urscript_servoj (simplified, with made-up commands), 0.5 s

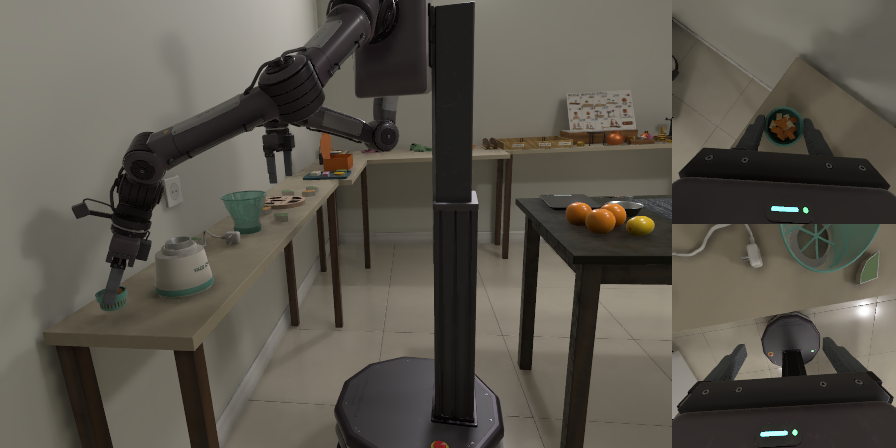R joints 5 -4 -40 107 1 -114 40, 375 30 194, 0 0 -100, 0 -100 0, 110. L joints 23 55 -31 60 -43 -30 95, 529 564 61, 33 24 -91, 59 -81 -1, 54. Torso joints 873. Base. Camera -108 1201 383, 26 -93 -26, -97 -25 -6
right: servoj([0.0931, -0.0715, -0.6995, 1.8654, 0.0131, -1.9815, 0.6906])
right: rq_move(0)
left: servoj([0.3928, 0.9623, -0.5396, 1.0495, -0.7423, -0.5320, 1.6550])
left: rq_move(130)
set_torso([0.873])
set_base([0.000, 0.000, 0.0000])

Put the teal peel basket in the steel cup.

right: servoj([0.0931, -0.0715, -0.6988, 1.8640, 0.0130, -1.9803, 0.6900])
left: servoj([0.2569, 1.1467, -0.4150, 1.5392, -0.9944, -0.6112, 1.9697])
left: rq_move(136)
set_base([0.000, 0.000, -0.0002])
